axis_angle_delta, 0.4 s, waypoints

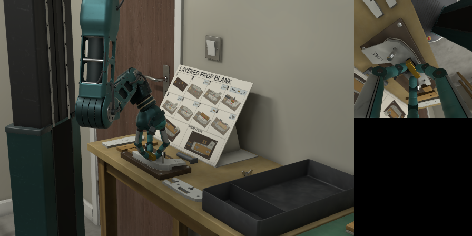R 133 201 57, -6 14 -99, -99 13 8, 24, tips 0 -23 153, 13 8 154, -20 12 153. Base. Camera 640 -1246 607, -27 92 -27, 96 28 1

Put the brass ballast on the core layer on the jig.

position: -0.1 -0.5 -0.2; rotation: -0.97 -0.21 -0.12 0.5; gripper: 0.9; thumb: 0.0 0.1 0.0; index: -1.0 -0.6 -0.6; middle: 0.0 0.0 -0.1
base: 0.0 0.0 0.0
